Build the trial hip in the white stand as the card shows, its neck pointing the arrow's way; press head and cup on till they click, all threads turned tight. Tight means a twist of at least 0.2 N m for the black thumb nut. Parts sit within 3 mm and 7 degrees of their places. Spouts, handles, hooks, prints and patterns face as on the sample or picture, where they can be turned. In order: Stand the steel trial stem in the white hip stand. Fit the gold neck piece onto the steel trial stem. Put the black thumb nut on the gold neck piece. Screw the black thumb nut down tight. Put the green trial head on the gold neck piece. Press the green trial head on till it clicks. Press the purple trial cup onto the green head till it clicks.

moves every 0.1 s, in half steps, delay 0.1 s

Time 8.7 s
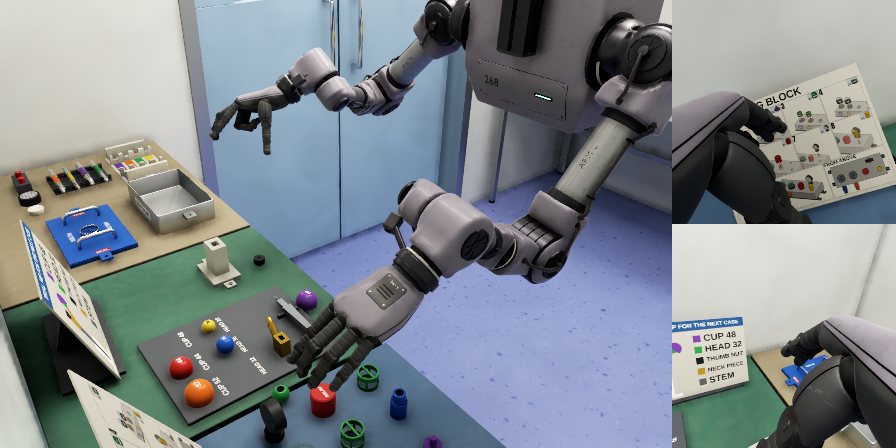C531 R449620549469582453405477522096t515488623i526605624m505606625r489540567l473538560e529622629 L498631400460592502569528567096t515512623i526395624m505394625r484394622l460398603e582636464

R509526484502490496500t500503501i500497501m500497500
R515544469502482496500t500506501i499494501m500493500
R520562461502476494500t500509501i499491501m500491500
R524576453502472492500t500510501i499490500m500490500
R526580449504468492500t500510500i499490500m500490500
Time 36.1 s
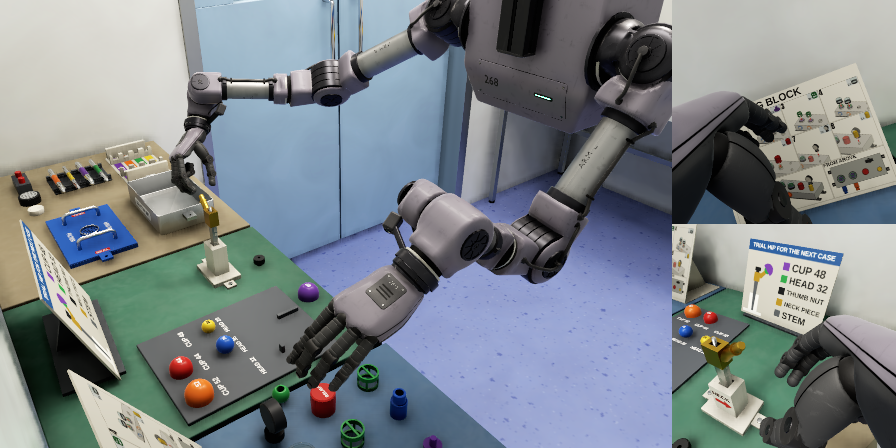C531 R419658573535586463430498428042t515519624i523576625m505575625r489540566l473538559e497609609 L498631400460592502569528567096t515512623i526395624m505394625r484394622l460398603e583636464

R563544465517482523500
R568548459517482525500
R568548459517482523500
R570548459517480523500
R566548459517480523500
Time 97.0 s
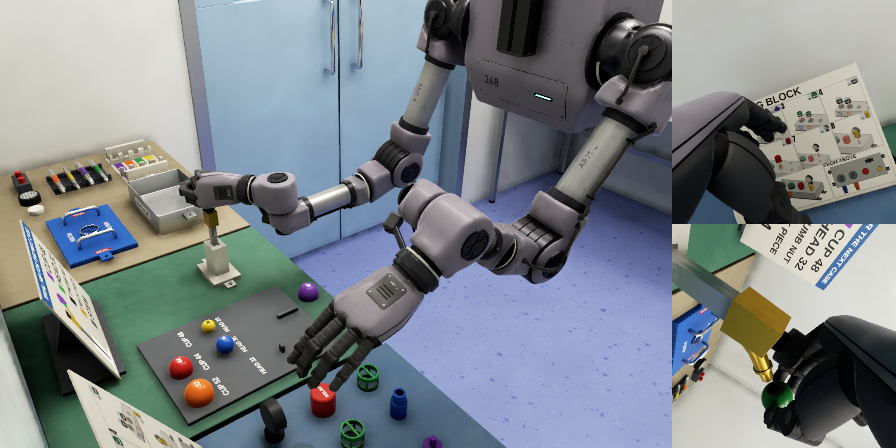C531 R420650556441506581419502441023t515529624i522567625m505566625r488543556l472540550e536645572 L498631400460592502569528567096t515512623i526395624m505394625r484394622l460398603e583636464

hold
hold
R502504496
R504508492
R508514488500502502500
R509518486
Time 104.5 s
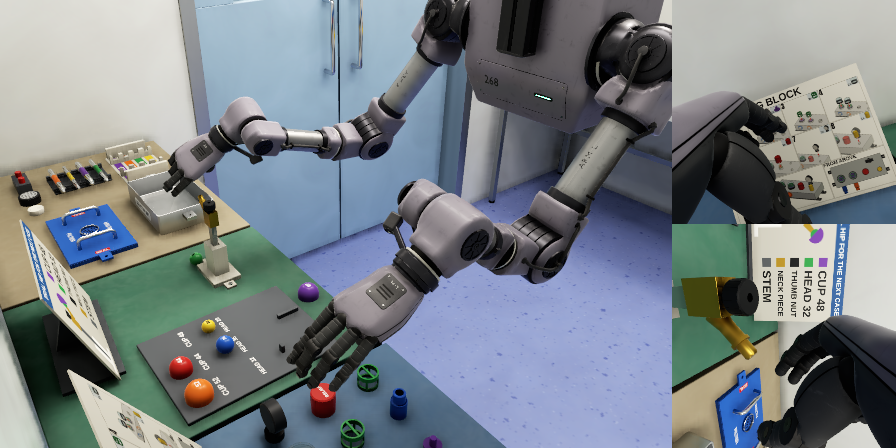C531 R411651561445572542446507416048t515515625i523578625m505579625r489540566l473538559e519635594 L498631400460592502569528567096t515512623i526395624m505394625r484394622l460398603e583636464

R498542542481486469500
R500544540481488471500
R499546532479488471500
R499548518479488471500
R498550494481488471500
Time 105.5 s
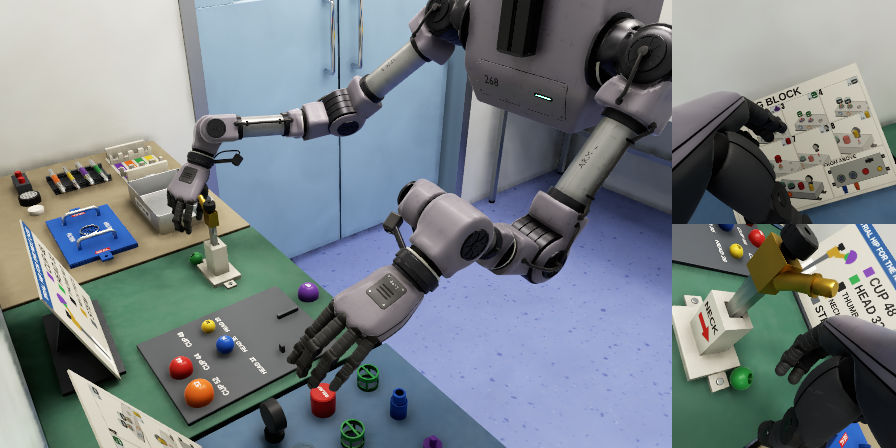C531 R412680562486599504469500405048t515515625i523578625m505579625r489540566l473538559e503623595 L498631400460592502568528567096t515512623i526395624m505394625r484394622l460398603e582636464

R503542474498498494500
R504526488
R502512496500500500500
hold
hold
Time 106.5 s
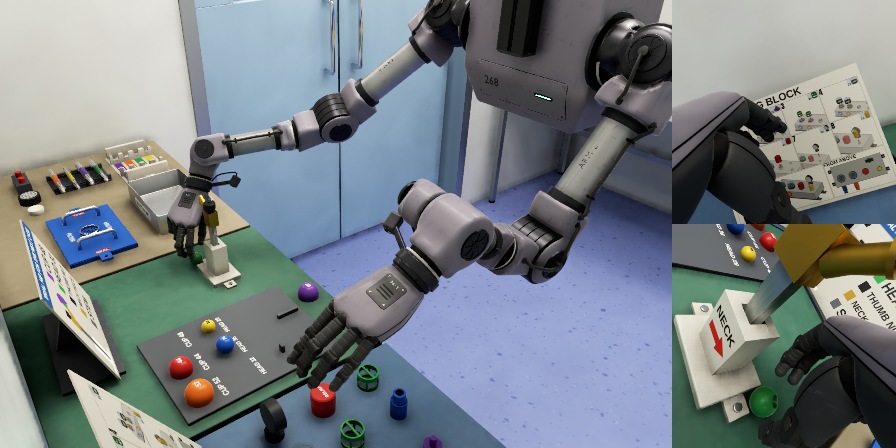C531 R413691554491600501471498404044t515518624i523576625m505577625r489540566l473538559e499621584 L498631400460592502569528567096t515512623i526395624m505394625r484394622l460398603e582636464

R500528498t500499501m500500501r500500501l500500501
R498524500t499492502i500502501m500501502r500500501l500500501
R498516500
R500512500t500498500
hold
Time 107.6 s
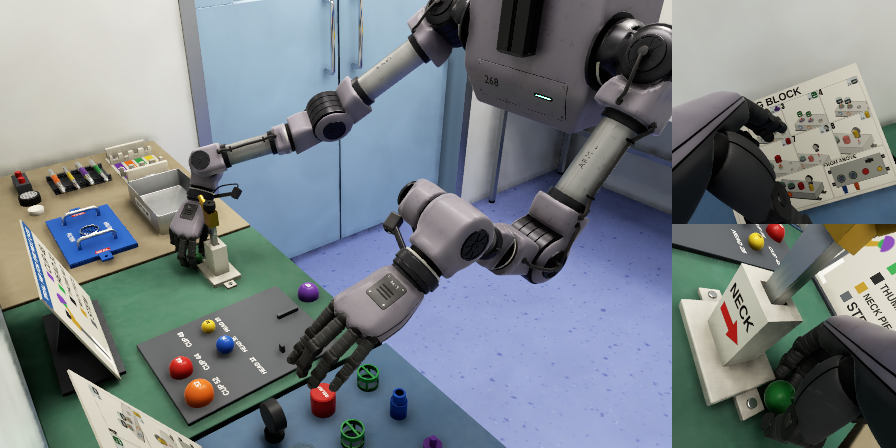C531 R413698554491600501471498404032t515524624i523573625m505569626r489540566l473538560e496618579 L498631400460592502569528567096t515512623i526395624m505394625r484394622l460398603e583636464

Rt501507498i500495499m500495498
Rt502526490i499485496m500485493r500500497l500500498
Rt505542479i498477493m500477488
Rt505544475i498476492m500474486r500500497l500500497
Rt506544475i498476492m500473486r500500497
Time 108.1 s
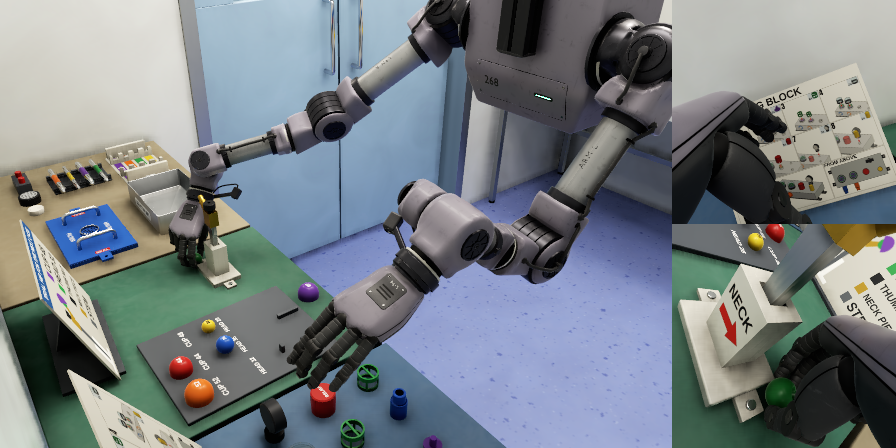C531 R413698554491600501471498404023t516530623i522569624m505567625r489540564l473538558e496618579 L498631400460592502569528567096t515512623i526395624m505394625r484394622l460398603e583636464

Rt506543476m500472486r500500497l500500498
Rr500500497l500500498
Rt506541477i498477492m500473486r500500497l500500498
Rt505539479i498478493m500474487l500500498
Rt505537481i498480493m500475488r500501497l500501498
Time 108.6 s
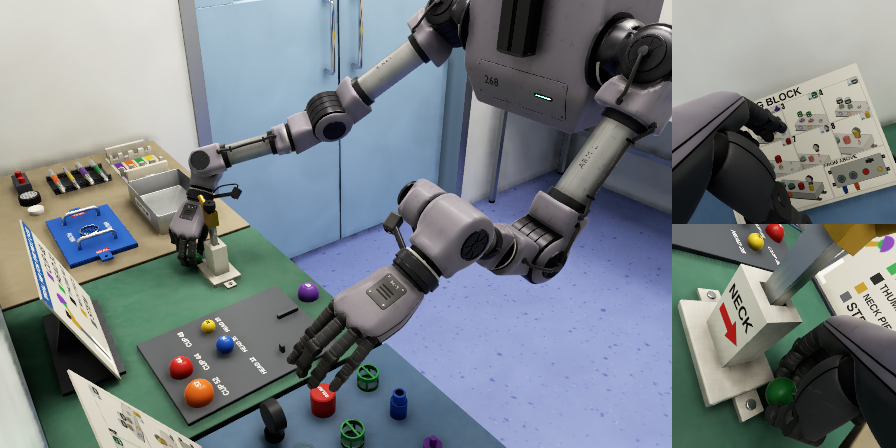C531 R413698554491600501471498404022t515531623i522569625m505567626r489540559l473538555e496618579 L498631400460592502569528567096t515512623i526395624m505394625r484394622l460398603e583636464

Rt505536483i498480494m500476489l500501498
R500496502t504534484i499481494m500477489l500501498
R500490502r500502499
R500482504t503531486i499483495m500478490l500501499
R500472506500504502500t502524491i499488497m500482492l500501499
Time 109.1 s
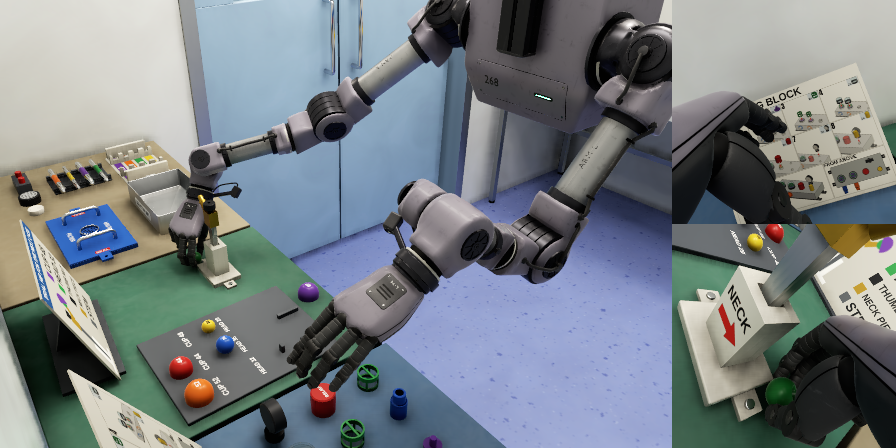C531 R413697554491600501471499404022t515531623i522569625m505567626r488542556l473539552e496619580 L498631400460592502569528567096t515512623i526395624m505394625r484394622l460398603e582636464

R506468512502510506500t502523492m500483493l500501499
R517470519506516508500
R525476525508522510500t503527489i499487496m500482492
R529484527511526514500t504533486i499486496m500480491
R533488531511528516500t505537482i499483495m500478489
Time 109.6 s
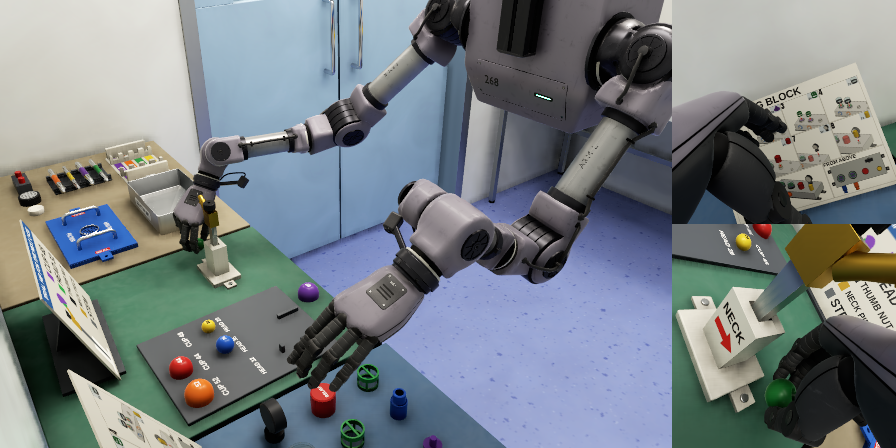C531 R416689558487599506461501408023t515529624i522568625m505566625r488543556l472540551e508628592 L498631400461592502569528567096t515512623i526395624m505394625r484394622l460398603e583636464

R535490533511528516500t505540480i499481494m500476488
R533490533511530516500
R533492531511530516500
R535494525511530516500t505539481
R535500517511530516500t505538481i499482494m500477488
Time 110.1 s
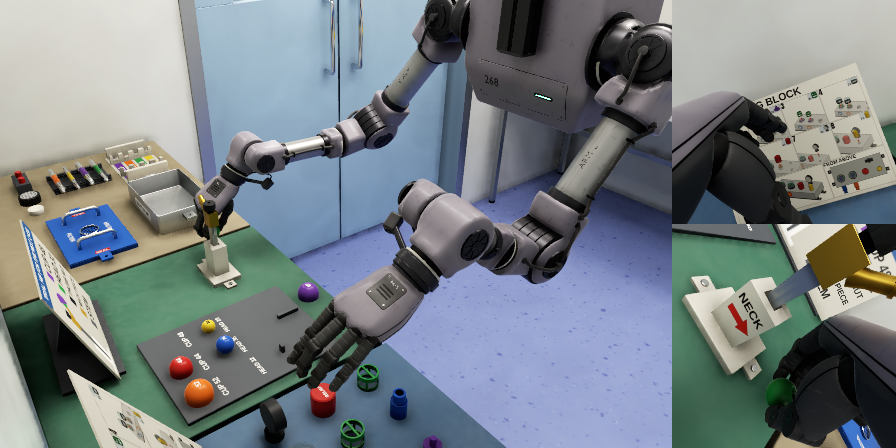C531 R424686567476595521438502422022t515530624i522568625m505566625r488543556l472540551e525635605 L498631400460592502569528567096t515512623i526395624m505394625r484394622l460398603e583636464

R534506505513530516500t505537482m500478489
R534514493513530516500t505536483i499483495
R533518485513530516500t505535484i499484495m500478490
R535520483513530516500
R535522481513530516500t504531487i499486496m500480491
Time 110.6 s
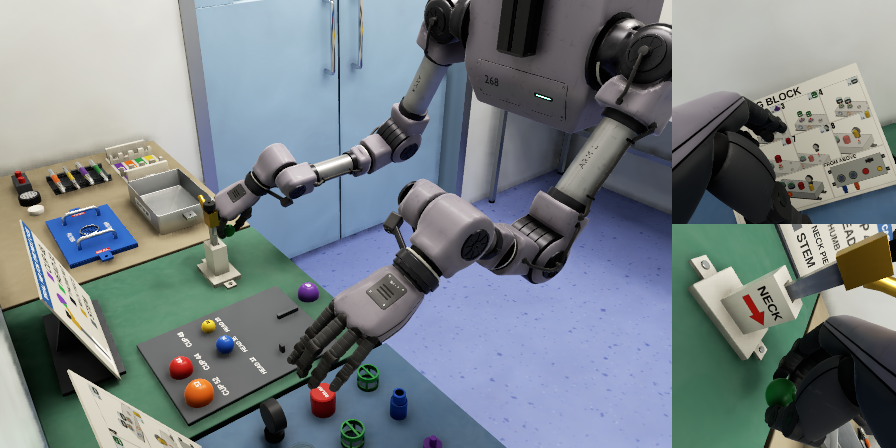C531 R433688569471588537418498442022t515530624i522568625m505566625r488543556l472540551e539643599 L498631400461592502569528567096t515512623i526395624m505394625r484394622l460398603e583636464

R535522481513530516500t504534484i499484495m500479490
R531520481513528516500
R527518483511524514500
R522514487508520512500t504535484
R516508491506514508500
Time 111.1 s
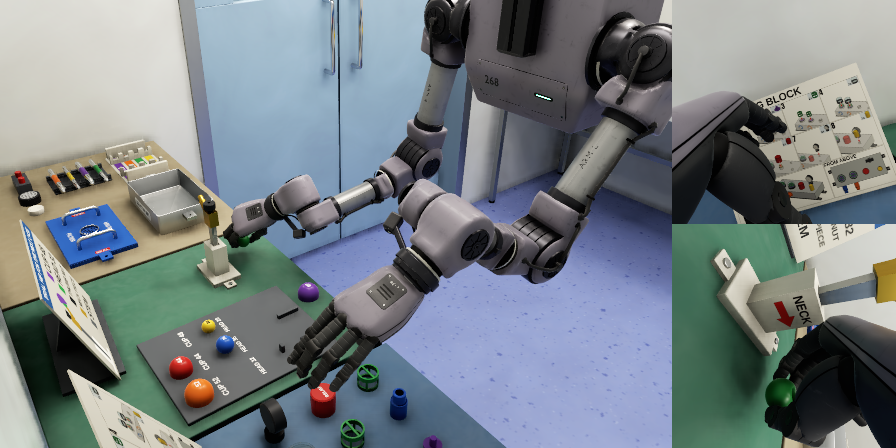C531 R442693564472580553407491465022t515530624i522568625m505566625r488543556l472540551e550648584 L498631400461592502569528567096t515512623i526395624m505394625r484394622l460398603e582636464

R508504494
Rt504529489i499487497m500482492
R500500500500500500500t503524491i499490497m500484493
hold
hold
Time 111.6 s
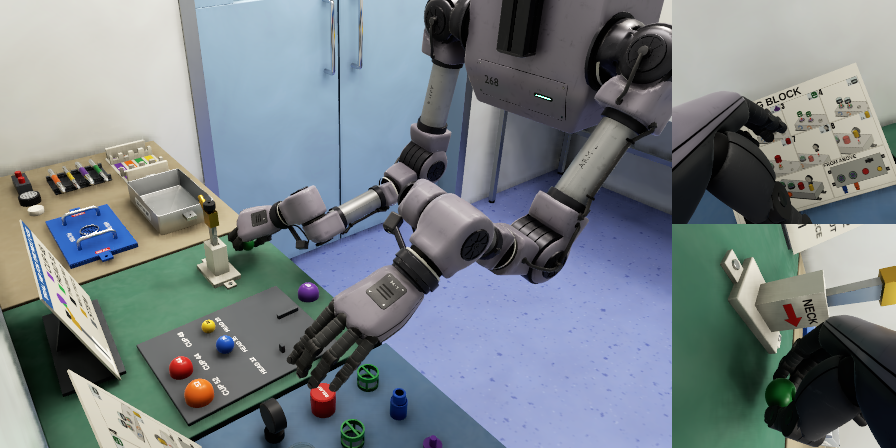C531 R445694563473577557405488470023t515529624i522568625m505566625r488543556l472540551e552648580 L498631400460592502569528567096t515512623i526395624m505394625r484394622l460398603e583636464

Rt503526490i499489497m500483493
Rt503528489i499488497m500482492
R500500502t503529489
hold
R500500502i499487497
hold
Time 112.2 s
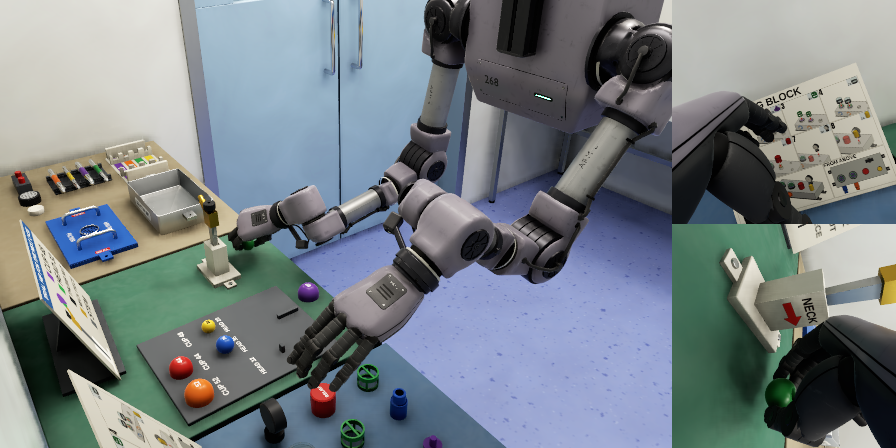C531 R445694563473577557405488470023t515530624i522568625m505566625r488543556l472540551e552648580 L498631400460592502569528567096t515512623i526395624m505394625r484394622l460398603e583636464

hold
R500504500
R500510500500502498500t503528489i499488496m500483492
R500516498
R500518498498500496500
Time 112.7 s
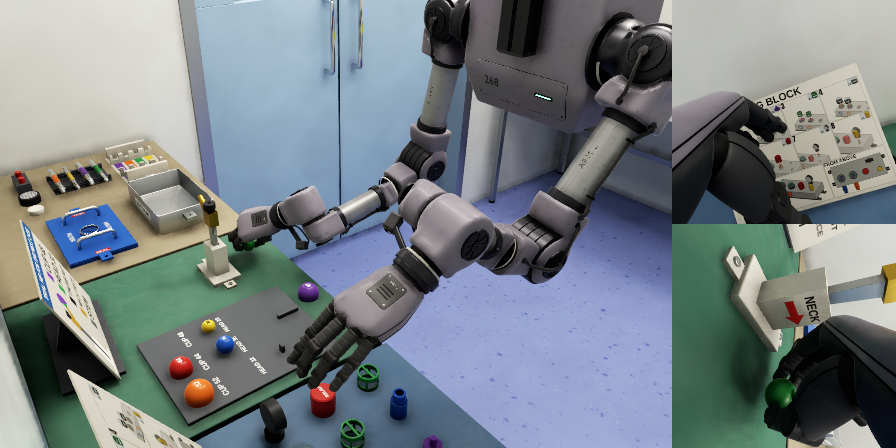C531 R445695563473578557405489471023t515529624i522568625m505566625r488543556l472540551e551648580 L498631400461592502569528567096t515512623i526395624m505394625r484394622l460398603e583636464

R500516498
R498512500498500498500t502522492i500491498m500487495
Rt500508498i500497499m500495498
Rt500499500i500501500m500501500
hold
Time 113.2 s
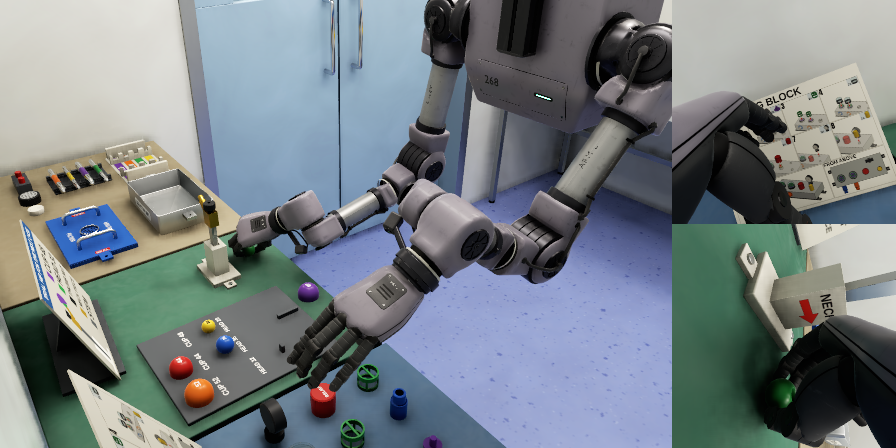C531 R444699563475579556405490471024t515528624i522568625m505566625r488543556l472540551e550648580 L498631400460592502569528567096t515512623i526395624m505394625r484394622l460398603e583636464

Ri500501500
Rt500500499i500501500m500501500
Rt500498500i500503500m500503500
Rt500493500i501506500m500506500r500499503l500499502
Rr500499505l500499504
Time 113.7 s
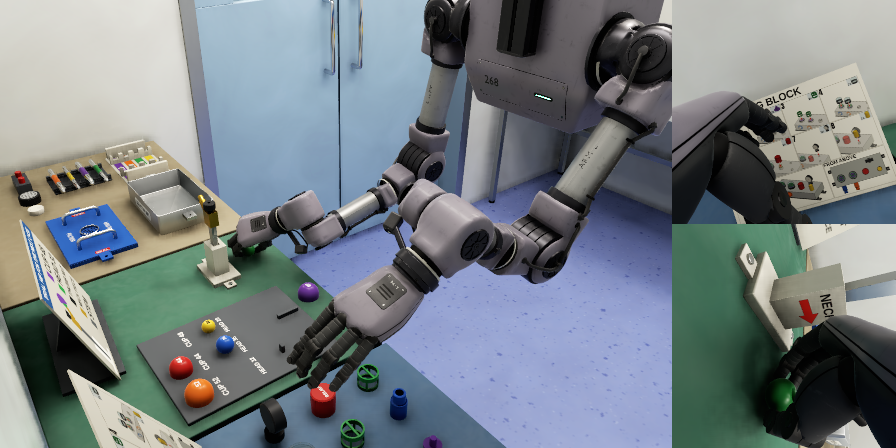C531 R444699563475579556405490471029t515526624i523571625m505569625r488543556l472540551e550648580 L498631400460592502569528567096t515512623i526395624m505394625r484394622l460398603e583636464

Ri500503501r500499505l500499504
Ri500500501r500499505l500499505
Rt500498501r500499505l500499504
Rt500499501i500498500r500499504l500499504
hold
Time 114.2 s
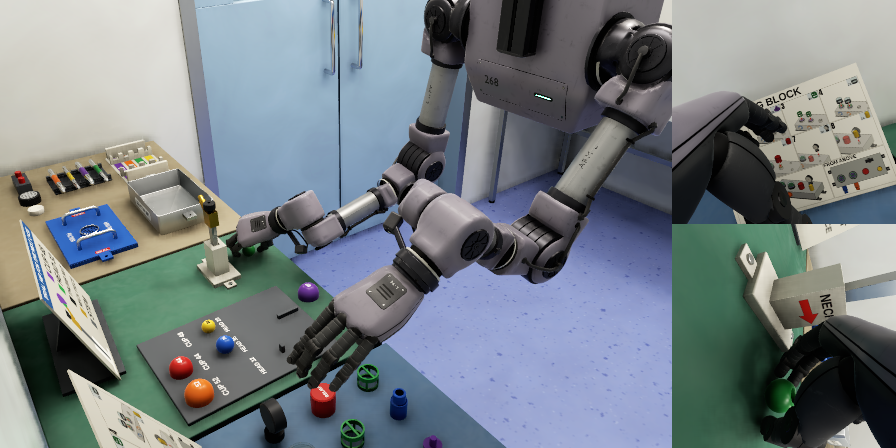C531 R444699563475579556405490471040t515520624i523576626m505574625r489541564l473538557e550648580 L498631400460592502569528567096t515512623i526395624m505394625r484394622l460398603e583636464

Rt501500500
Rt501500500i500499500
R502498498
R504494494t501499500i500501500m500501500
R506484488t500496500i500504500m500504500
R507474484496502500500t500499500i500501500m500501500
R509472484490506502500t500497500i500503500m500503500
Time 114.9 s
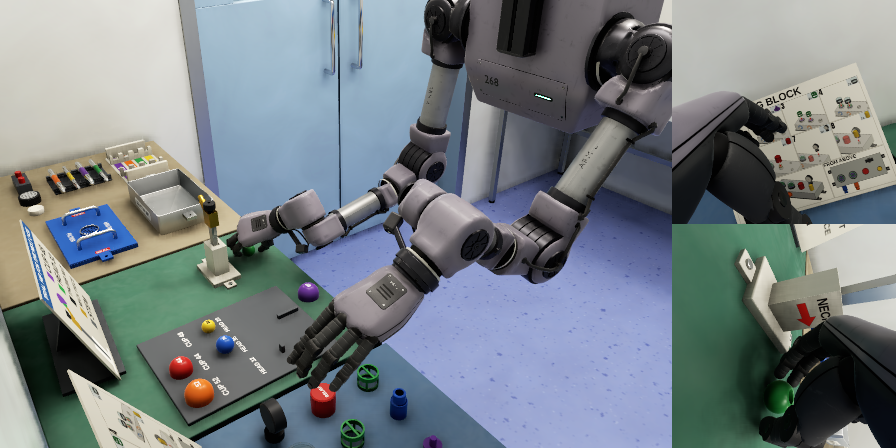C531 R445697562475579556405490471042t515519625i523575626m505575625r489540566l473538559e551648579 L498631400461592502569528567096t515512623i526395624m505394625r484394622l460398603e583636464

R512474490484510505500
R510482498478516507500
R508490504472518509500
R506494510470518509500
R508496512470520509500
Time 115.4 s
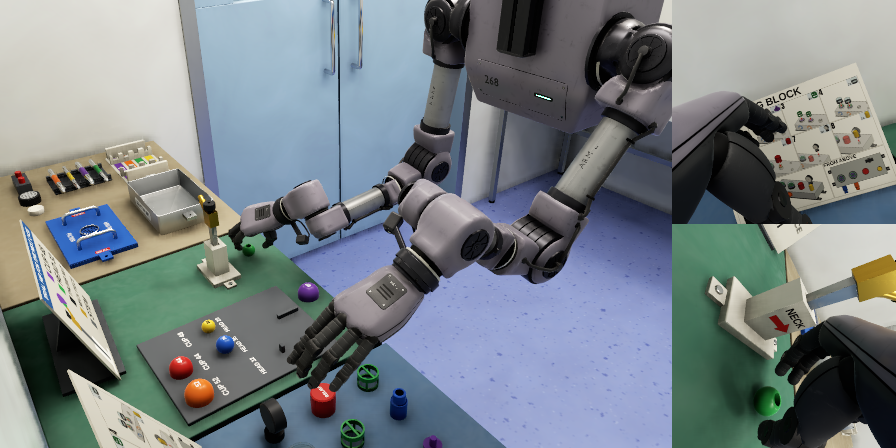C531 R448692559477586545403482484047t515516625i523578626m505578626r489540566l473538559e554649580 L498631400460592502569528567096t515512623i526395624m505394625r484394622l460398603e583636464

R506498512470520509500
R506496510468520509500
R508498512468520509500
R508498512468520509500
R508498512470520509500
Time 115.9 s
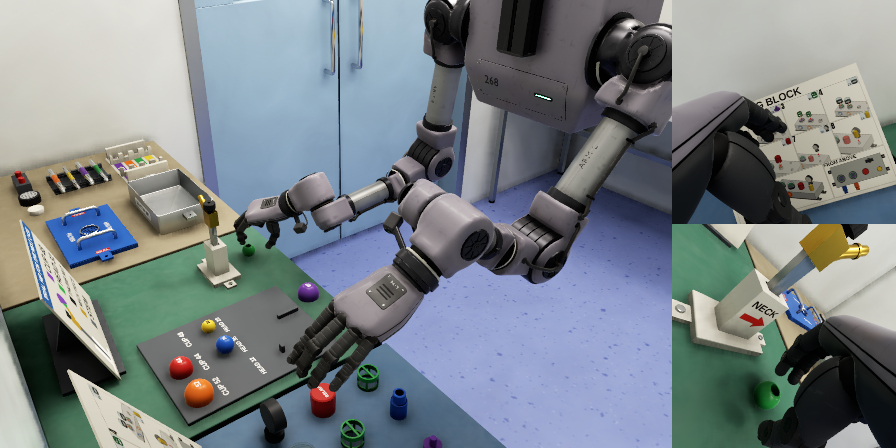C531 R450691561475594523404473508047t515516625i523578626m505578626r489540566l473538559e557648587 L498631400460592502569528567096t515512623i526395624m505394625r484394622l460398603e583636464

R506498512470520509500
R508500512470518509500
R508498512468520511500
R508498512468520509500
R508500510470518509500
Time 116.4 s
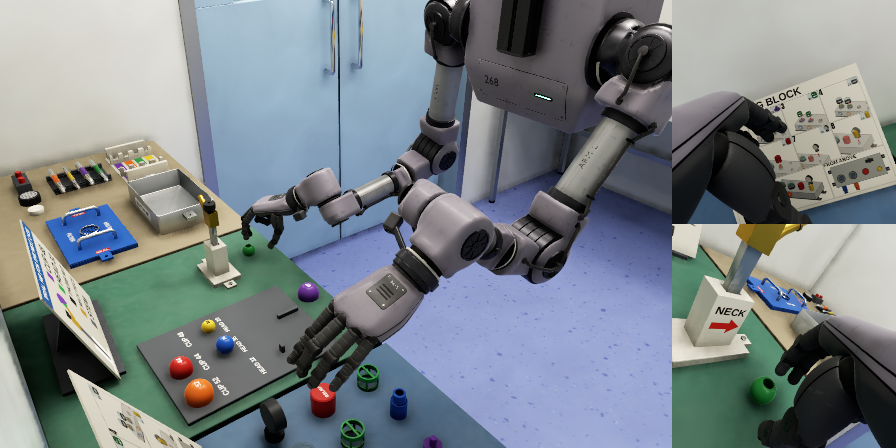C531 R452691564469595500410471534047t515516625i523578626m505578626r489540566l473538559e561647594 L498631400460592502569528567096t515512623i526395624m505394625r484394622l460398603e582636464

R508500510470520509500
R508500510468520509500
R508500510468520509500
R508500512470520509500
R510500510470520509500
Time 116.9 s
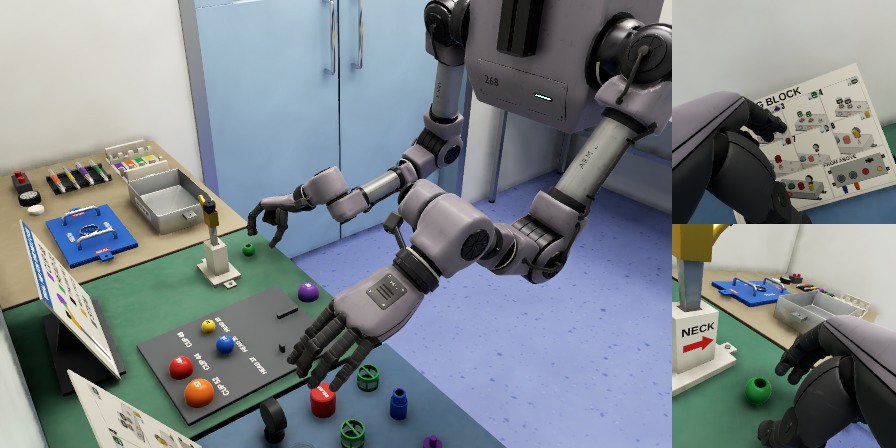C531 R454690566460589480421477557047t515516625i523578626m505578626r489540566l473538559e564645600 L498631400460592502569528567096t515512623i526395624m505394625r484394622l460398603e583636464

R510500510468520511500
R510500512468520511500
R508502510470518509500
R502504508470518509500
R496508504474516507500
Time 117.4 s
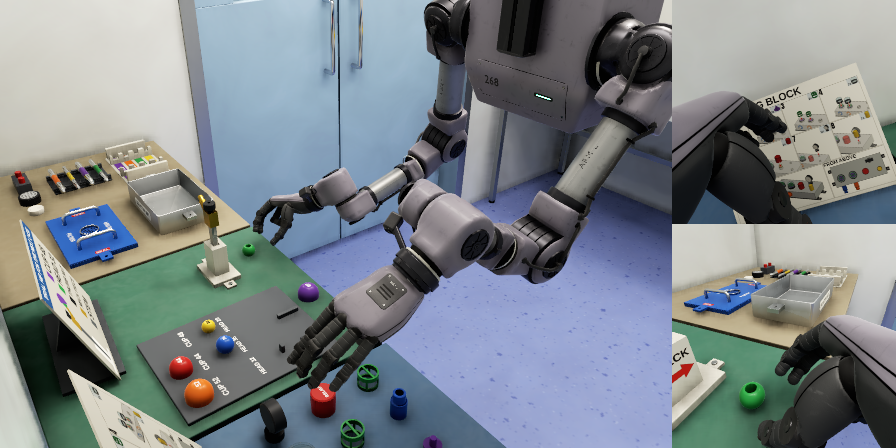C531 R456690568448577464434490575047t515516625i523578626m505578626r489540566l473538559e568644604 L498631400461592502569528567096t515512623i526395624m505394625r484394622l460398603e583636464

R486510499480512505500
R478512495486508505500
R476512493
R482510495498502500500
R490506496
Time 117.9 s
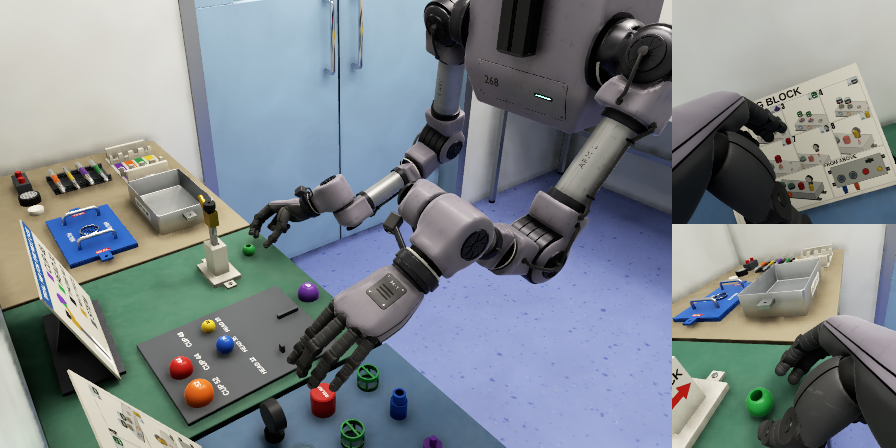C531 R451692567440568458442500581047t515516625i523578626m505578626r489540566l473538559e565644603 L498631400460592502569528567096t515512623i526395624m505394625r484394622l460398603e582636464

hold
hold
hold
R496502498t500501500i500498500m500498500
R492506496t500503500
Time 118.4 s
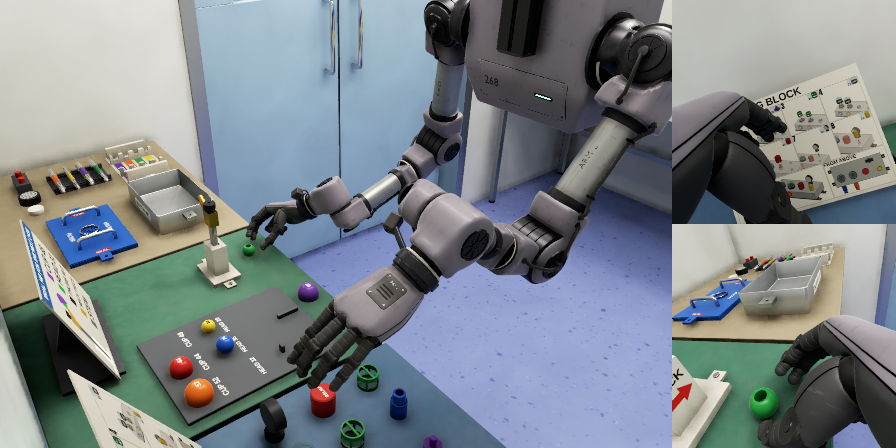C531 R450693567440568458442500582047t515516625i523578626m505578626r489540566l473538559e564645602 L498631400460592502569528567096t515512623i526395624m505394625r484394622l460398603e583636464

R486510493t500505500i500495500m500495500
R482512491t500512498i500494499m500495498l500500499
R482514491t500501500i500499500m500499500l500500501
R486514491t500503500i500498500m500498500l500500501
R490512492t500497501i500500501m500500501
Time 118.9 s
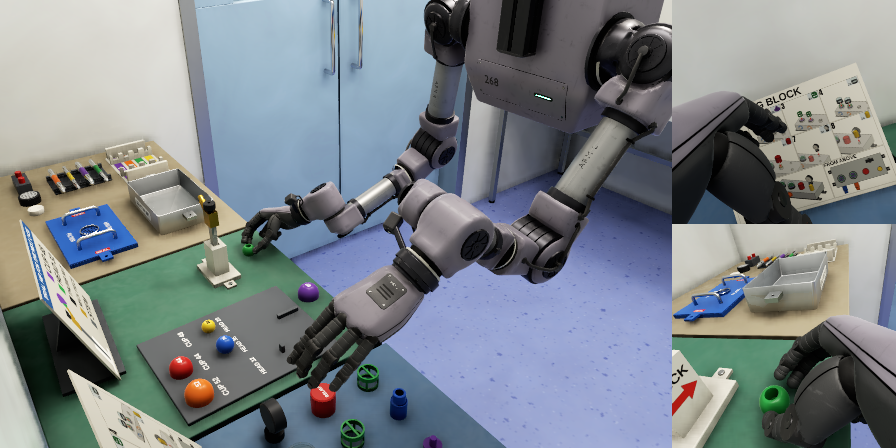C531 R446696564440568458442500582035t515523624i523573625m505573625r489540566l473538559e561646598 L498631400460592502569528567096t515512623i526395624m505394625r484394622l460398603e583636464

R494508496m500499500
hold
Ri500500499
R500500500t500502500i500496499m500499500
Rt500506500i499494500m500495500
Ri500496500m500492500
